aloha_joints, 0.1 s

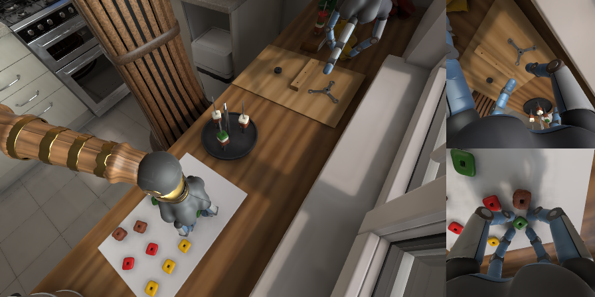R joints 48 65 -112 77 68 -65 1, 690 -312 26, 0 0 -100, 79 62 0, 41, tips 0 -30 179, 30 0 179, 0 30 179, -30 0 179. L joints 57 83 -111 95 80 -69 -127, 675 367 199, 0 0 -100, 98 20 0, 36, tips 0 28 179, 146 0 157, 0 -28 179, -146 0 157. Torso joints 527. Camera 904 -294 637, -44 26 -86, 66 74 -11
[0.995, 1.447, -1.944, 1.665, 1.397, -1.207, -2.215, 0.19, 0.000, 0.028, 0.179, 0.146, 0.000, 0.157, 0.000, -0.028, 0.179, -0.146, 0.000, 0.157, 0.839, 1.129, -1.949, 1.342, 1.180, -1.134, 0.012, 0.21, 0.000, -0.030, 0.179, 0.030, 0.000, 0.179, 0.000, 0.030, 0.179, -0.030, 0.000, 0.179, 0.527]

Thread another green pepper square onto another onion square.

[0.994, 1.447, -1.944, 1.664, 1.397, -1.208, -2.216, 0.18, 0.000, 0.028, 0.179, 0.146, 0.000, 0.157, 0.000, -0.028, 0.179, -0.146, 0.000, 0.157, 0.839, 1.127, -1.950, 1.341, 1.179, -1.132, 0.012, 0.18, 0.000, -0.026, 0.179, 0.026, 0.000, 0.179, 0.000, 0.026, 0.179, -0.026, 0.000, 0.179, 0.527]
